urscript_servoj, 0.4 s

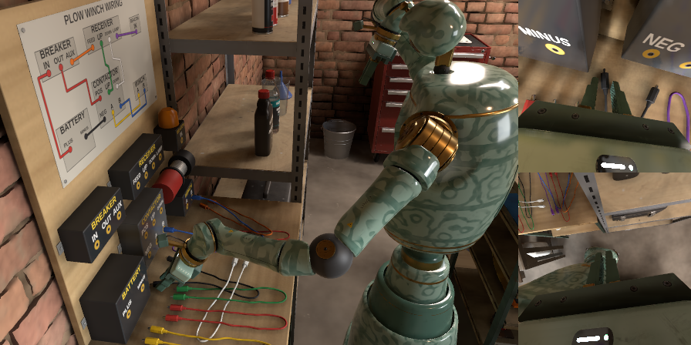R joints 131 36 -66 135 -98 118 -133, 264 -105 418, 32 12 -94, 35 -94 0, 6. L joints 37 47 -31 70 50 -57 45, 611 502 16, 62 20 -76, 30 -95 0, 24. Torso joints 355. Base. Camera 64 1118 794, 35 -79 -50, -92 -40 0
servoj([2.2890, 0.6302, -1.1602, 2.3649, -1.7157, 2.0573, -2.3253]) # right
rq_move(241) # right
servoj([0.6540, 0.8238, -0.5428, 1.2214, 0.8745, -0.9904, 0.7825]) # left
rq_move(200) # left
set_torso([0.355])
set_base([0.000, 0.000, 0.0000])

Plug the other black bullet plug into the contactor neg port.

rq_move(236) # right
servoj([0.6509, 0.8515, -0.5297, 1.2812, 0.9002, -1.0453, 0.8137]) # left
set_base([0.000, 0.000, -0.0001])
